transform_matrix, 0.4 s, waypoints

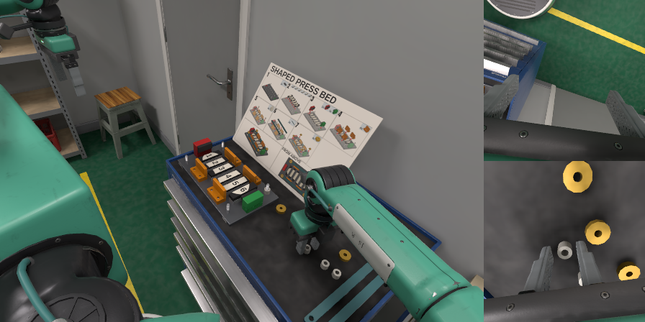R 505 -269 21, -1 0 -100, 90 -44 -1, 30. L 297 379 276, 0 0 -100, 0 100 0, 110. Base. Camera 108 -388 593, 58 50 -64, 69 -73 5
right matrix: 0.439 0.899 -0.012 0.505 0.899 -0.439 -0.003 -0.269 -0.008 -0.009 -1.000 0.021; gripper: 0.030
left matrix: -1.000 -0.001 -0.002 0.297 -0.001 1.000 -0.001 0.379 0.002 -0.001 -1.000 0.276; gripper: 0.110
base: 0.000 0.000 0.000

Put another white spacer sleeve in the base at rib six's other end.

right matrix: 0.438 0.899 -0.013 0.505 0.899 -0.438 -0.007 -0.269 -0.012 -0.009 -1.000 0.014; gripper: 0.009
left matrix: -1.000 -0.001 -0.002 0.297 -0.001 1.000 0.000 0.379 0.002 0.000 -1.000 0.276
